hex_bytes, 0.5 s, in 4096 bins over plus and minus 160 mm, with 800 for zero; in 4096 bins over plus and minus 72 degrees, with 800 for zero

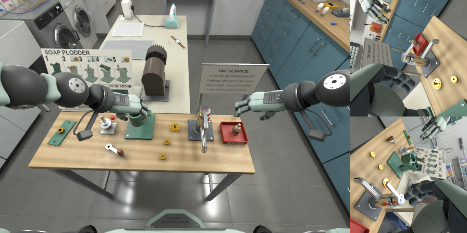R 231 373 284, 7 96 28, -96 -1 28, 57, tips 13 4 104, 20 74 105, 5 75 105, -9 34 56. L -128 386 288, -7 96 28, -97 0 -24, 40, tips 13 -13 105, 20 -65 105, 5 -66 105, -8 -33 55. Base. Head 0 53. Camera 646, 0 80 60, 100 0 0

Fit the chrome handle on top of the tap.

7FA7FA7FE7FF7FC8024A98008008008008008008008008008008008007FD7FB8028008008007F2800800800800800800800800800800800800800800800800800
